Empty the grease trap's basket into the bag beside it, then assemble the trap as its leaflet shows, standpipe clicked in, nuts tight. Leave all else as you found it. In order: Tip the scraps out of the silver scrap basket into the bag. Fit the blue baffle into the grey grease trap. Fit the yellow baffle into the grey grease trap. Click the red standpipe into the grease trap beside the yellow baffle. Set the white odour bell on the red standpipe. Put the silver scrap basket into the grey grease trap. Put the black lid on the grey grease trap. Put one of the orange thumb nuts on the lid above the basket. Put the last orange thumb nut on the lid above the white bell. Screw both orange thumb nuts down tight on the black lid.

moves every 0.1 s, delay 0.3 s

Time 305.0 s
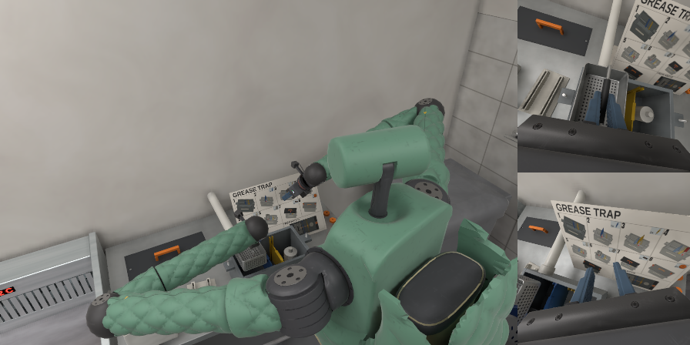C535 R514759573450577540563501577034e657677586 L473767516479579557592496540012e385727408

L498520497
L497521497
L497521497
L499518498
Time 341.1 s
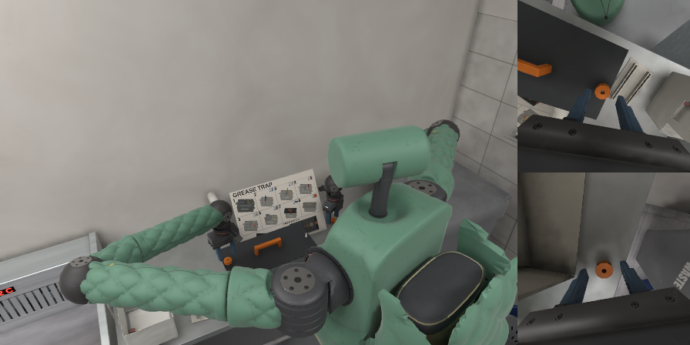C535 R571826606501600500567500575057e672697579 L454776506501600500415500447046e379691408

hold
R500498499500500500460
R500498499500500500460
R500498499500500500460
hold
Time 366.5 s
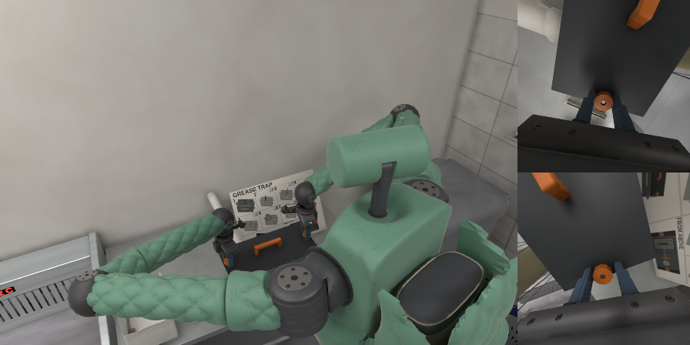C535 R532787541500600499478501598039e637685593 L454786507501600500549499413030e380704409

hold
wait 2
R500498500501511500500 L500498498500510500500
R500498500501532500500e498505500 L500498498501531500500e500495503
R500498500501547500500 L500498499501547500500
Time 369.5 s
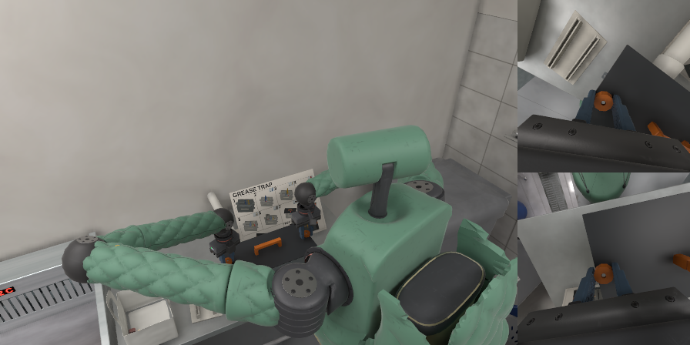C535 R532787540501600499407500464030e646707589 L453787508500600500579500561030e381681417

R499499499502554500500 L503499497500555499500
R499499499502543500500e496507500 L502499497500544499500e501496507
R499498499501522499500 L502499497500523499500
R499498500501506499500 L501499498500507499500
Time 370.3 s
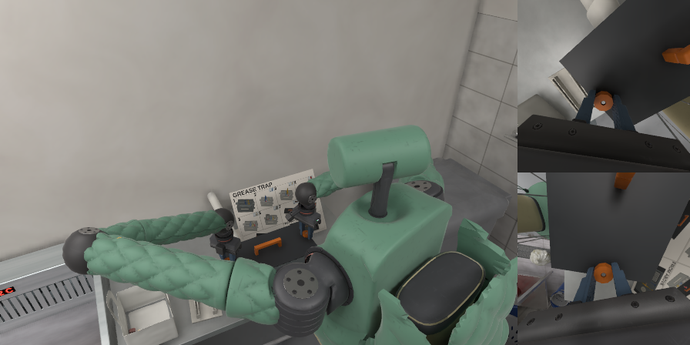C535 R532787541500600499427500569029e648713587 L454787508500600500589500455030e382676419

hold
hold
R500499498500499500511 L501499497500500499510
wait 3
R499498499500493500500 L500498499500494500500
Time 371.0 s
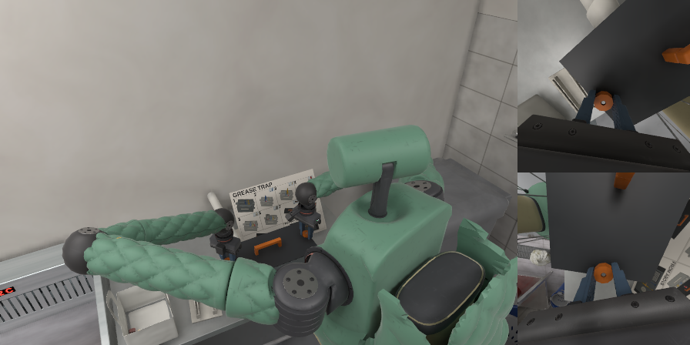C535 R532787541500600499427500569029e648713587 L454787508500600500589500455030e382676419

R499498500500473500500 L500499499499473500500
R499499500500455500500e491494503 L500499499499454500500e499509502
R499499499500447500500 L500499499500447500500
R499498498500446500500e492491504 L500499498500446500500e499509499
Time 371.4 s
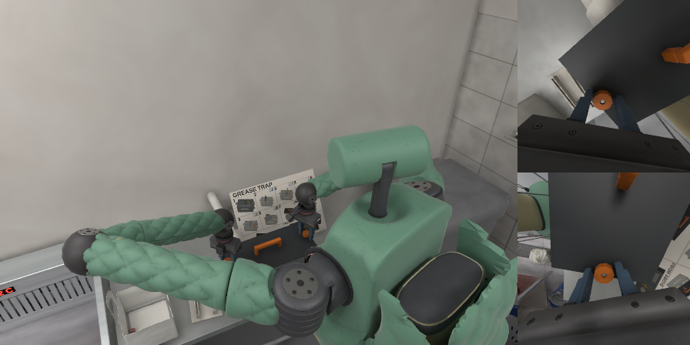C535 R532787540500600499424500565040e648713587 L454786507501600500591499458040e382676419

R500498498500447500500 L500499498500447500500
R500498499500447500500e493492503 L500498499500447500500
R501499499499447500500 L500499498500446500500
R500499499499447500500e493491503 L500499498499447500500e500509501
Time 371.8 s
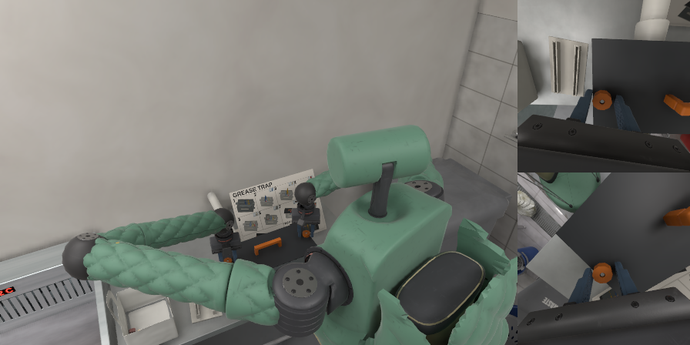C535 R532787541500600499400500497040e646710589 L454787507501600500595499530040e382680417

R500498498500446500500 L500500499499446500500
R500498498500446500500 L500499500500446500500
R500499498499446500500e493491503 L500499498500446500500e500510500
R500499499499447500500 L500499498499446500500
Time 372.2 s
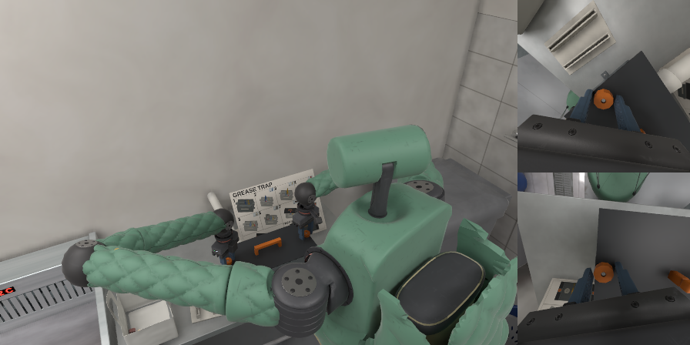C535 R532787541500600499433500426040e645706589 L454787507501600500544500590040e381683416

R500498499500447500500 L500498499499447500500
R500499498500446500500e492492503 L501499498500447500500e499510501
R500498499500447501500 L500499498500447500500
R500498499499447500500e494490503 L500499499500447500500
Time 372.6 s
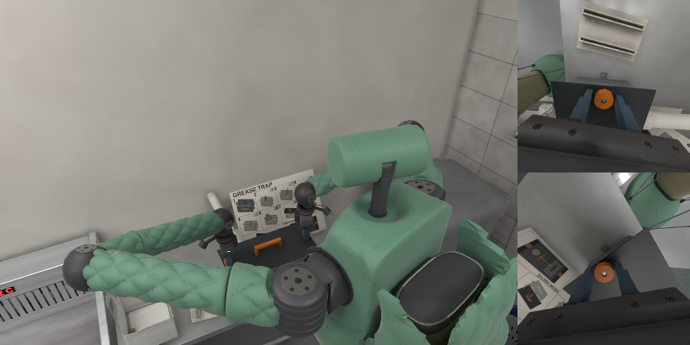C535 R532787541500600499508499400040e644702590 L454786507501600500464501593040e381687414

R500499498500447500500 L500499499500447500500
R500499498500447500500e491490503 L500499499500447500500e501511501
R500499499499447500500 L500499498499446500500
R500498499499448500500 L501499498499447500500e501510502
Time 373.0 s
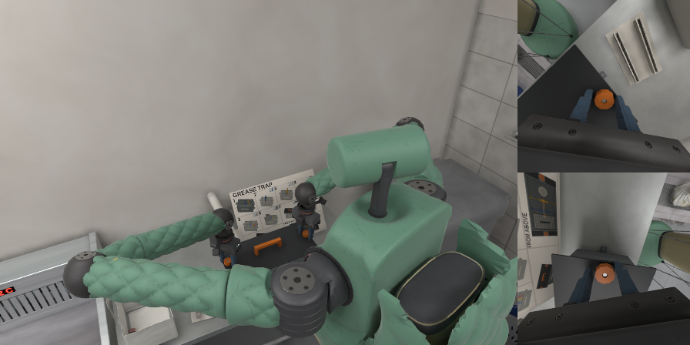C535 R532787541500600499578499438040e642698591 L454787507501600500407501538040e380691413

R501498499500446500500 L501499499500445500500
R500498499500446501500e491489502 L500498499500446500500e501510500
R500499498499446500500 L500499498500446500500
R500499498500446500500 L500499499500446500500e501511500
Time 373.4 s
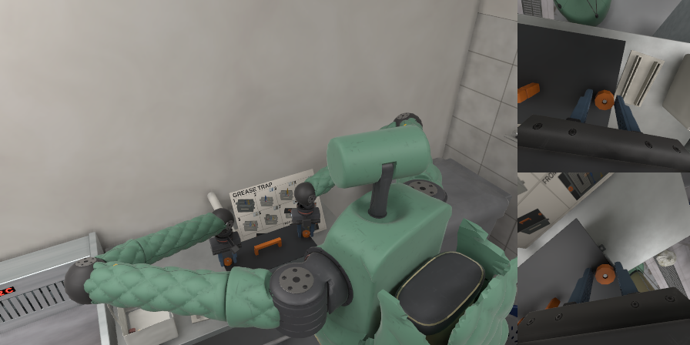C535 R532787541501600499599500513040e640694592 L454787507501600499409500459040e380695411

R500499498500447500500 L500499499500447500500
R500498499499446500500e492490502 L500499499500446500500e501511500
R500498499499446500500 L500500498500446500500
R500498499500454501500e493491501 L500498499500453500500
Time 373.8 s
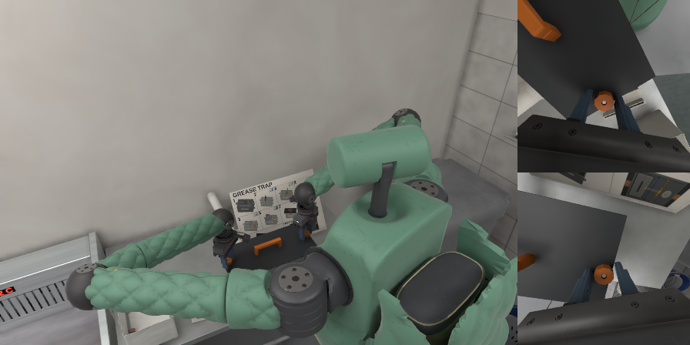C535 R532787541500600500559500581040e638689592 L454787507501600500467500406040e380699410

R500499499500473501500 L501499498500473500500
R501499499 L501498499500492500500
hold
L500499499
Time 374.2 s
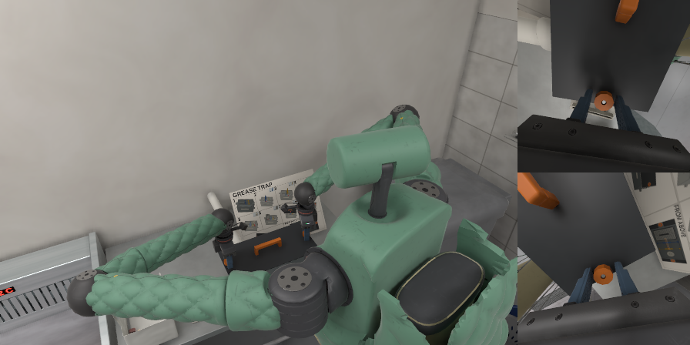C535 R532787541500600500486500599040e636685593 L454787507501600500543500410040e380704408

hold
hold
hold
L500499498
hold
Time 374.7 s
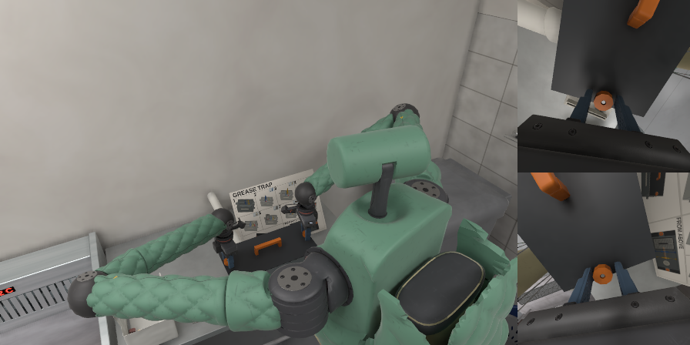C535 R532787541500600500479500598040e637684593 L454787507501600500549499413040e380704408

hold
R500499498500500500460 L500498499500500500460
hold
hold
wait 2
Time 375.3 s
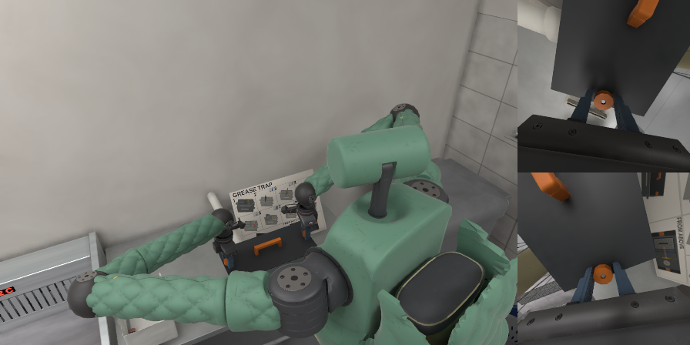C535 R532787540500600499478501598030e636684593 L454786507501600500549499413030e380704408

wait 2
R500499500501516500500 L500499499500516500500e500497504
R500499500501538499500 L500499499500538500500
R500499500501551499500 L500499499501551500500e500490506
R500499500501553500500 L500499499501553500500
R500499500501554500500e501509500 L500499499501553500500
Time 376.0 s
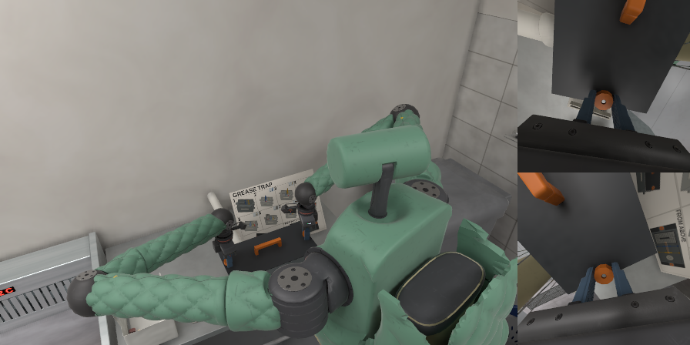C535 R532787540500600499496501600030e637685593 L454786507501600500532499405029e380704408

R500499499501554500500 L500499499501553500500e501492507
R500499499501553499500 L500499499501554500500
R499499499501552499500 L500499499501553499500e500493504
R499499499502554499500 L500499499501554499500
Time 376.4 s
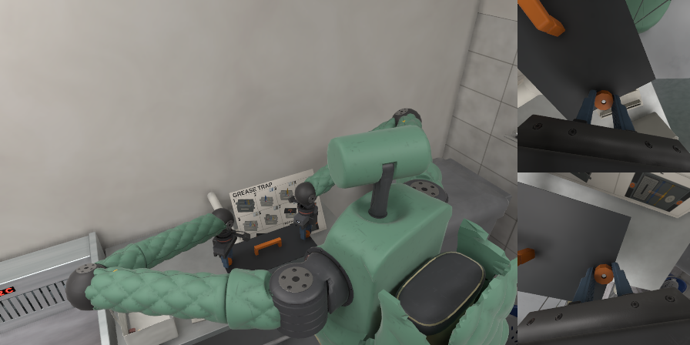C535 R532787541500600499570501572030e639689592 L454787507500600499455499411029e380699410

R499499499502554499500e497510500 L501499500501554499500e500493506
R499499498501554499500 L501499500501554499500
R499499498501553499500 L501499500501553499500e501493506
R498499498501553499500 L501499500501553499500
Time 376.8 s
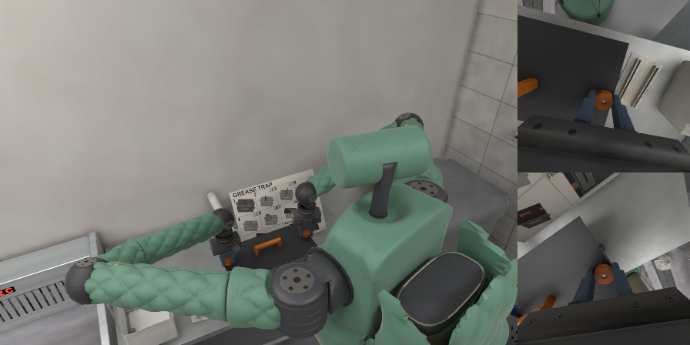C535 R532787541500600499600500499030e641694592 L454787507500600499404500472029e380695411

R498499499500553499500 L501499500501553498500e501491506
R498499499500553499500e497510500 L501499500501554498500
R498499499500553499500 L501499500500554499500
R497499499500554500500e498508500 L501499499500555499500
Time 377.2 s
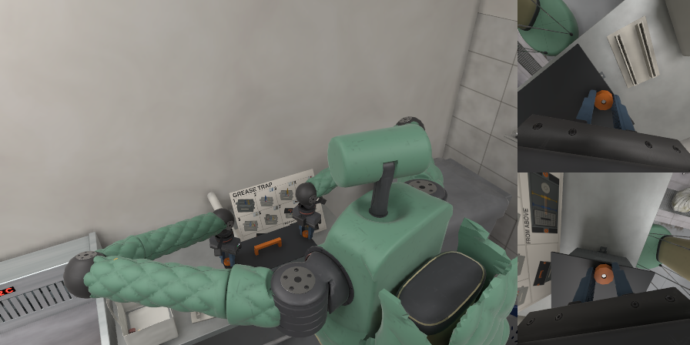C535 R532787541500600500569500427030e643698591 L454787507499600500413500549029e380691413

R497499499500554500500 L502499499500554499500
R497499500501554500500 L502499499500554499500e501493506
R497499500501553500500 L502499499500553499500
R497499500501553500500e497510499 L502499499500553499500
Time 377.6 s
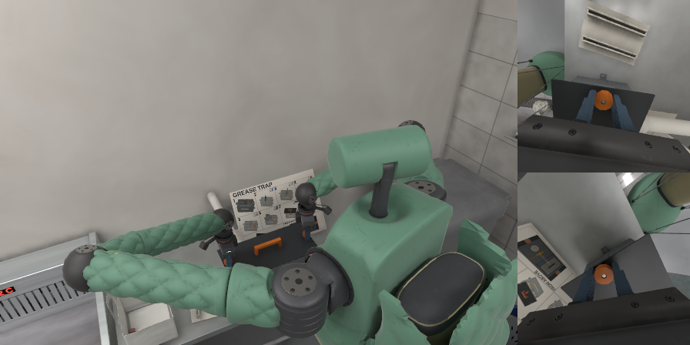C535 R532787540500600500494500400030e644702590 L453787507500600500477500597029e381686414

R497499501502554500500 L502499499500555499500
R498499501502553500500e498508499 L502499499500554499500e502493507
R498499501502554500500 L502500498500553499500
R498499501502554500500 L501500498500553499500e502495506
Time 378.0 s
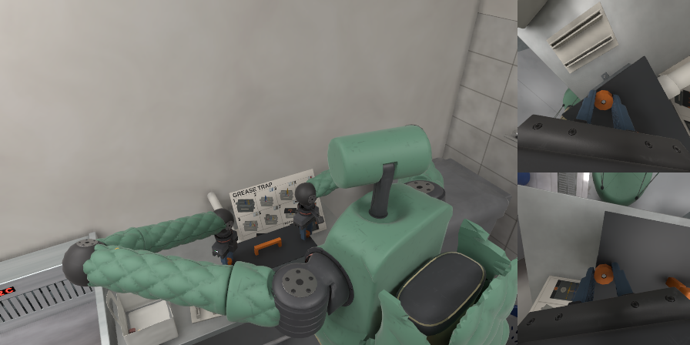C535 R532787540501600499424500435030e645706589 L453787507500600500555500584029e381683416

R498499501502554500500e497509499 L501500498500554499500
R499499501502554500500 L501500498500555499500
R499499501502552499500 L501500498500553499500e501495505
R499499501502538499500 L501500498500538499500
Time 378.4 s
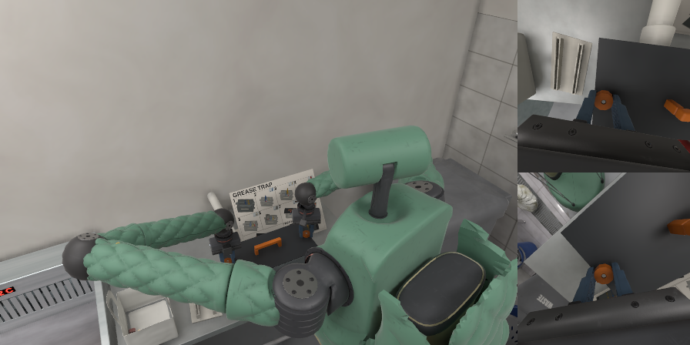C535 R532787540500600498401500510030e647710588 L454787507500600500598500518029e382679418

L501499498500516499500
R499499500501503500500
hold
R500499498500500500500
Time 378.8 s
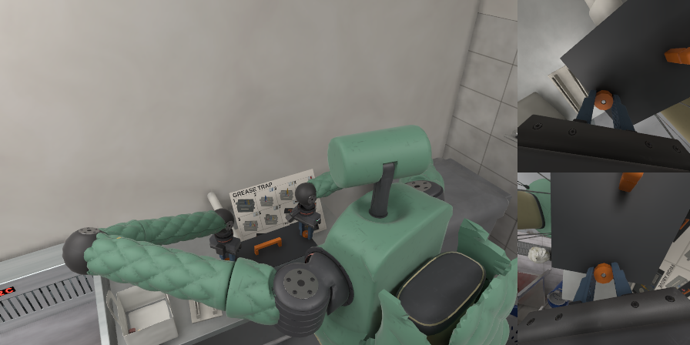C535 R532787540500600499426501567029e648713587 L454787507500600500590500456029e382676419

hold
hold
hold
hold
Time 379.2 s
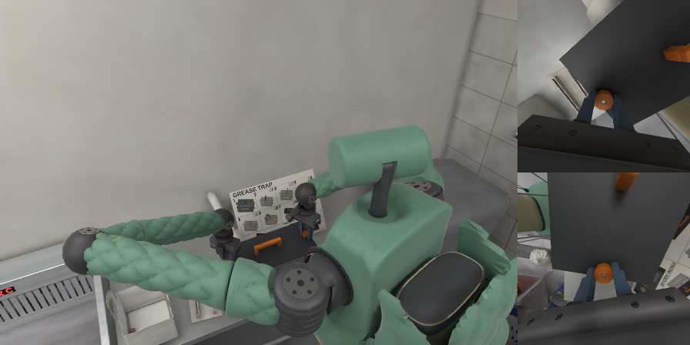C535 R532787540500600499427501568029e648714587 L454787507500600500589500455029e382676419

R500498498500500500500
hold
hold
hold
R500498498500500500511 L501499498500500499511
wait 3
R500499500500492500500 L499499499500492500500
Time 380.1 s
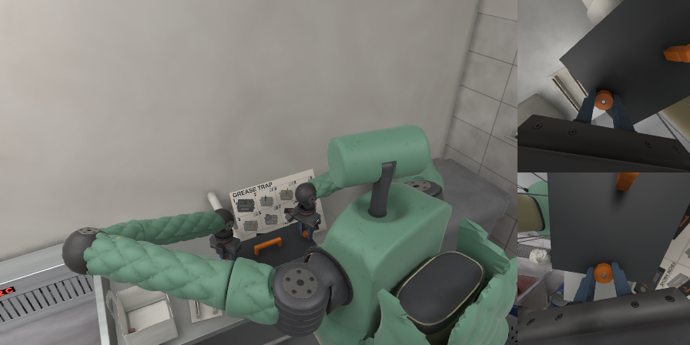C535 R532787540500600499427500568029e648714587 L454787507500600500589500455029e382676419

R499500500500471500500 L499500499500471500500
R499500500500455500500e492494503 L500500499500453500500e499509501
R499499499500449500500 L500499498500447500500
R499499498500449500500e493492504 L500498498500447500500
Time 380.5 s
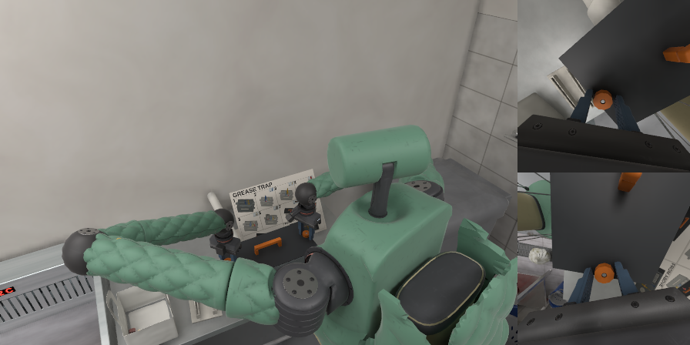C535 R532787540500600499424500564040e648714587 L454787507501600500591500459040e382676419

R500499498499448500500 L500499498499446500500e499509500
R500499498499448500500 L500499499499446500500
R500499499499448500500 L500499499500446500500
R500499499500448500500e493492503 L500499498500446500500e500511498
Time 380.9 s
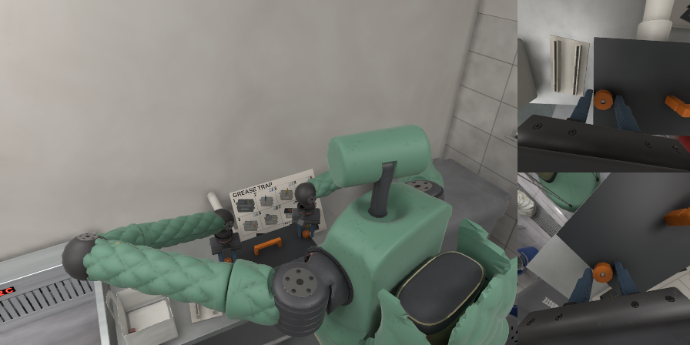C535 R532787541500600500400500498040e646710588 L454787507501600500595499532040e381680417

R500499498500447500500 L500499498500445500500
R500499498500448500500e492491503 L501499499500447500500e501510500
R501499498499449500500 L501499499499447500500
R501499499499448500500 L500499499499446500500e500510501
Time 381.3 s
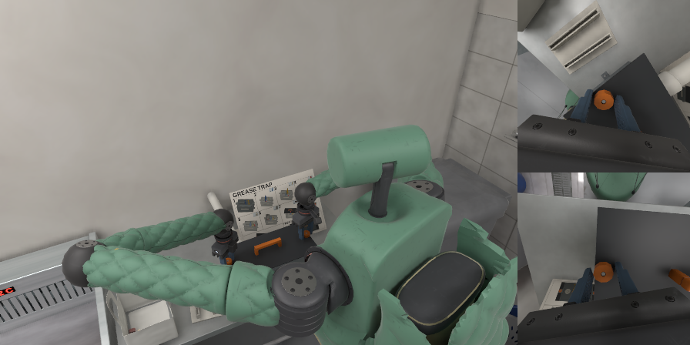C535 R532787541500600500431500428040e645706589 L454787507501600500541500591040e381684415

R500499499500448500500 L500499499500446500500
R499499499500448500500e490491503 L500499498500446500500e499511500
R499499498499448500500 L500499498500446500500
R499499498499448500500e492491503 L500498499500446500500e500510499
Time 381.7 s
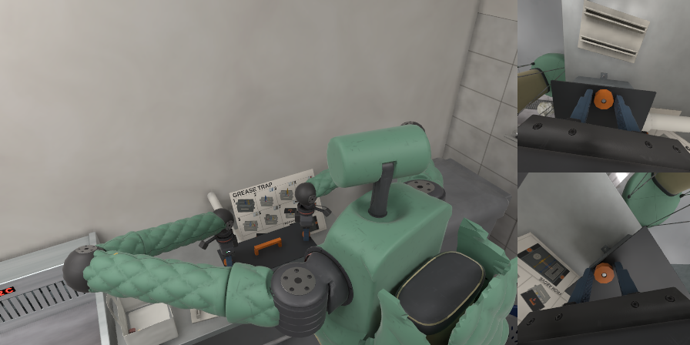C535 R532787541500600499502499400040e645703590 L454787507501600500462501593040e381687414

R500499498500448500500 L500499498499446500500
R500499498500449500500 L500499499499447500500e500511500
R500499498499448500500 L500499499500446500500
R500499498499448500500e492490502 L500499498500447500500e500511499
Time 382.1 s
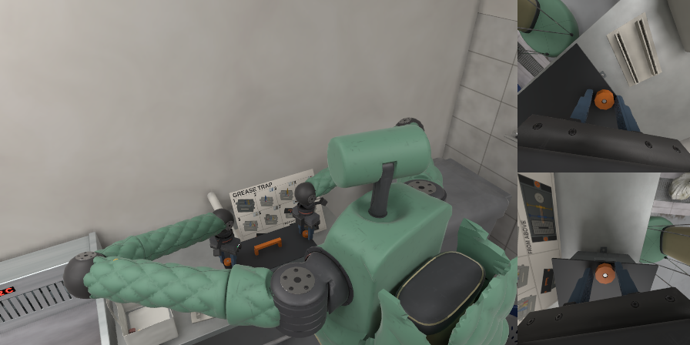C535 R532787541500600499573499431040e643698591 L454787507501600500406501535040e380691412

R500499498499449500500 L501499498500447500500
R500499498500448500500 L500499499500446500500e501512500
R500499498499448500500 L500499499500447500500
R500499498499449500500e492490502 L500499498500447500500e501509500
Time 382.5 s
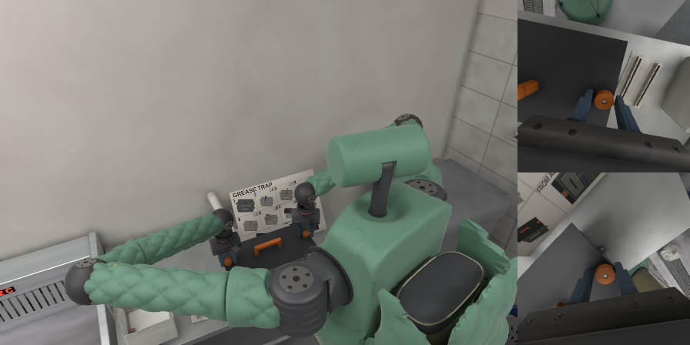C535 R532787541500600500600500502040e641694592 L454787507501600500410501456040e380696411

R500499499499449500500 L500499498500447500500
R501499499500456500500 L500499499499446500500
R501499498500476500500 L500499499499446500500e501513500
L501499499500454500500
